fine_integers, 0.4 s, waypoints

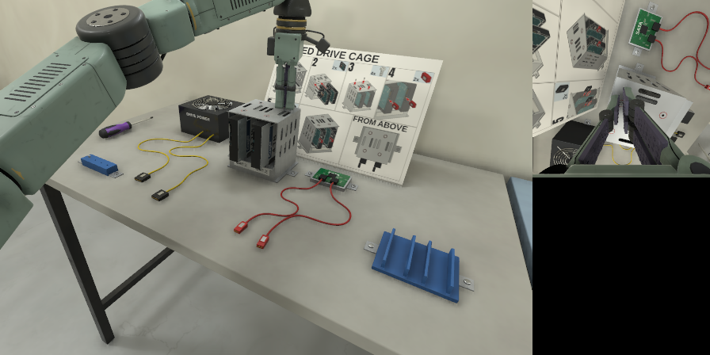R 865 -101 164, 0 0 -100, -98 -19 0, 5. Base. Camera 202 -330 368, 80 32 -51, 40 -92 4
86532,-10072,16407,-24237,19942,-11,499,0,0,0

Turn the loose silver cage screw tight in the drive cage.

86018,-10034,15810,-12838,28646,52,547,4,0,0
